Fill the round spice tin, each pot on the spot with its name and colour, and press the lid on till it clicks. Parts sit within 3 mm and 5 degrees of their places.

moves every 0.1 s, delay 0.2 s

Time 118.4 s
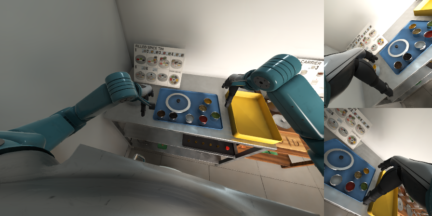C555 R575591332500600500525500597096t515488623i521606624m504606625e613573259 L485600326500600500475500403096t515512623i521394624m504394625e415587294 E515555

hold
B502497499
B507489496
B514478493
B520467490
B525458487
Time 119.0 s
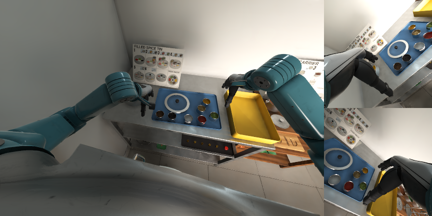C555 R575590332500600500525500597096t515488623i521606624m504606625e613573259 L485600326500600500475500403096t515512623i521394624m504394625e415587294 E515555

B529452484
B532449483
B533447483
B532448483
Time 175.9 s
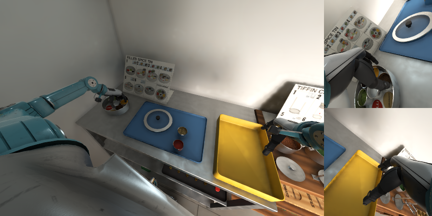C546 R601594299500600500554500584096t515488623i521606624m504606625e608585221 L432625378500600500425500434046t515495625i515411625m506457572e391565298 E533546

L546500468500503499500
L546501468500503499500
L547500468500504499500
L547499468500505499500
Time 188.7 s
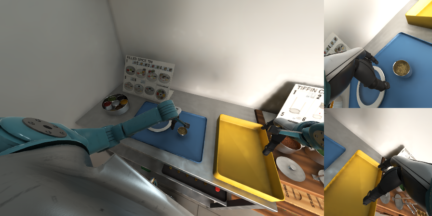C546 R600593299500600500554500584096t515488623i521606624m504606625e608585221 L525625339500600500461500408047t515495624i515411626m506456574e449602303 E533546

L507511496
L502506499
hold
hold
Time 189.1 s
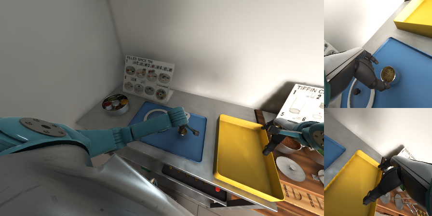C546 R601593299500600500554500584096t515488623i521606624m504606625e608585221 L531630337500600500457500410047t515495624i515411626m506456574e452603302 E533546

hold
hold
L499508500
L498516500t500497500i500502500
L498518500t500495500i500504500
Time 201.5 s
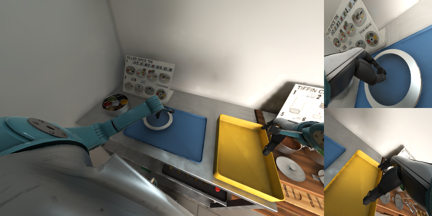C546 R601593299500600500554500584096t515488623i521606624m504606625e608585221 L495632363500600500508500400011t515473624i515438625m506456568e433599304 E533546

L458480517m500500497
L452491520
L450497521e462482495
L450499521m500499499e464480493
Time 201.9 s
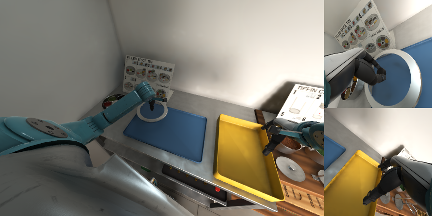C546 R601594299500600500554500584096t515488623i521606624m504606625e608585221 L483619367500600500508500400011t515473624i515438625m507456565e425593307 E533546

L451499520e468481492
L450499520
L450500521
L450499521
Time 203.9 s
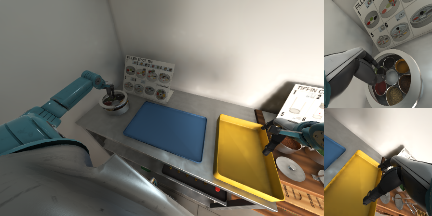C546 R601593299500600500554500584096t515488623i521606624m504606625e608585221 L415621395500600500508500400012t515473624i515438625m507455563e398574301 E533546

L500511500
L500510500
L500507500
L500505500
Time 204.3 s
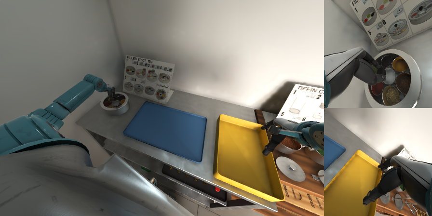C546 R601593299500600500554500584096t515488623i521606624m504606625e608585221 L415627395500600499508499400012t515473624i515438625m507455563e399576301 E533546

L500504500
hold
hold
hold
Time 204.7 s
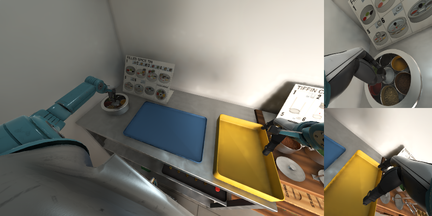C546 R601593299500600500554500584096t515488623i521606624m504606625e608585221 L415629395500600500508500400012t515473624i515438625m507455563e399577301 E533546

L500506500
L500510500
L500514500
L500517500
hold
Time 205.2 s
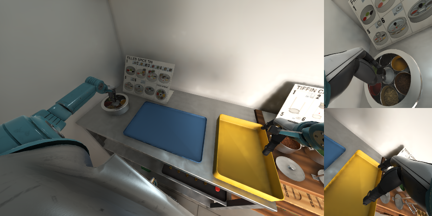C546 R600594299500600500554500584096t515488623i521606624m504606625e608585222 L415629396500600501508501400012t515474624i515439625m507455563e400578302 E533546

hold
L500510499
L500505499
L500502499
L500499499
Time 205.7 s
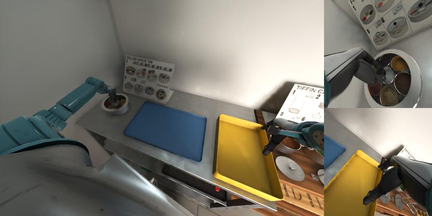C546 R600594299500600500554500584096t515488623i521606624m504606625e608585222 L415629396500600500508500400012t515474624i516439625m507455563e400578302 E533546

L500498500
L500497500
hold
hold
L500498500501501500500
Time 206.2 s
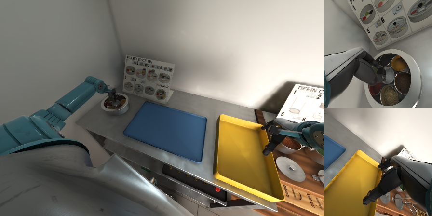C546 R601593299500600500554500584096t515488623i521606624m504606625e608585221 L415629395500600499508499400012t515474624i515439625m507455563e400577300 E533546

L500500500t502475492i504522491
Lt500491498i501508498
Lt500501500i500499500
Lt500501500i500499500
Lt500502500i500499500
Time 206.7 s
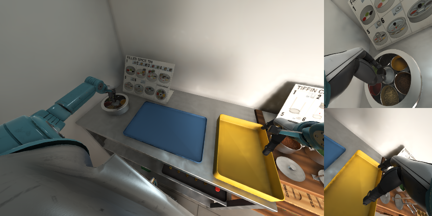C546 R601593299500600500554500584096t515488623i521606624m504606625e608585221 L415629395500600500507500400012t515474624i515438625m507455563e399577300 E533546

Lt500502500i500498500
Lt500504500i500494500m500500502
Lt500504500i500492500
Lt500502500m500502507
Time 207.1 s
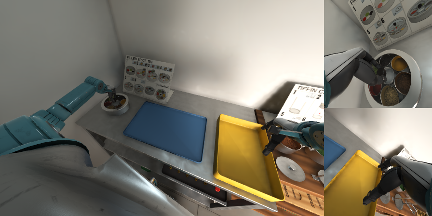C546 R601593299500600500554500584096t515488623i521606624m504606625e608585221 L415629395500600500507500400018t515478624i515434625m507455563e399577300 E533546

Lm500502508
L500499500t500499500m500501507
L500491500m500499504
L500480499m500499502
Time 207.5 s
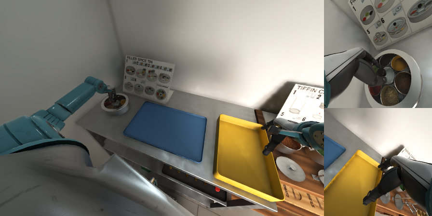C546 R601593299500600500554500584096t515488623i521606624m504606625e608585221 L415629395500600500507500400022t515480624i515428625m507457572e399577300 E533546

L500470495
L501464490m500500501
L501463484
L501468479
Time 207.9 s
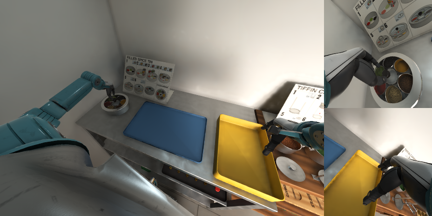C546 R601593299500600500554500584096t515488623i521606624m504606625e608585221 L415617393500600501507501400022t515479624i515428625m507456574e396573299 E533546

L501478481
L501487486
L500495493
hold
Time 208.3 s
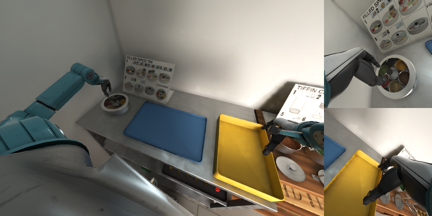C546 R601593299500600500554500584096t515488623i521606624m504606625e608585221 L415607386500600501507501400022t515479624i515428625m507457574e392572295 E533546

hold
hold
hold
hold
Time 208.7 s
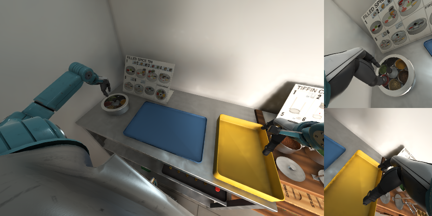C546 R601594299500600500554500584096t515488623i521606624m504606625e608585221 L415607385500600500507500400022t515479624i515428625m507457574e392572294 E533546

hold
hold
hold
hold
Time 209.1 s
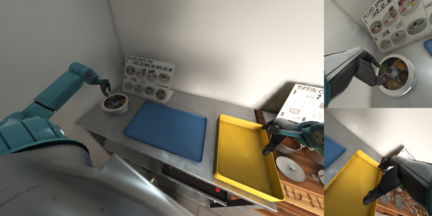C546 R601593299500600500554500584096t515488623i521606624m504606625e608585221 L415607385500600500507500400022t515479624i515428625m507457574e392572294 E533546

done
